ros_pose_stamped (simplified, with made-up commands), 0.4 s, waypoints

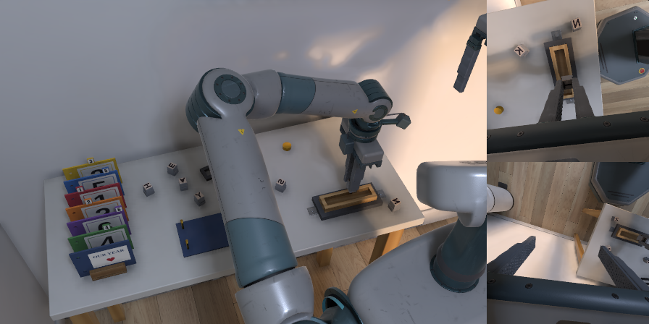R 441 -450 312, 0 0 -100, 0 100 0, 128. L 446 -136 100, -1 1 -100, -98 20 1, 19. Base. Camera -157 427 1083, 60 -27 -76, -43 -90 -1
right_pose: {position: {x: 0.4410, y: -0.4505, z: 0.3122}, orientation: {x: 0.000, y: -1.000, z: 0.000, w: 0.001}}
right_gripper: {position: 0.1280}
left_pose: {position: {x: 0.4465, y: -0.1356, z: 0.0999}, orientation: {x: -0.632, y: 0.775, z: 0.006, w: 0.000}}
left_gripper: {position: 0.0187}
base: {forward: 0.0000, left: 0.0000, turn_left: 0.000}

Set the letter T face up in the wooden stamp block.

right_pose: {position: {x: 0.4411, y: -0.4502, z: 0.3122}, orientation: {x: 0.000, y: -1.000, z: -0.001, w: 0.001}}
left_pose: {position: {x: 0.4453, y: -0.1821, z: 0.0694}, orientation: {x: -0.645, y: 0.764, z: -0.002, w: 0.001}}
left_gripper: {position: 0.0014}
base: {forward: -0.0001, left: -0.0002, turn_left: -0.001}
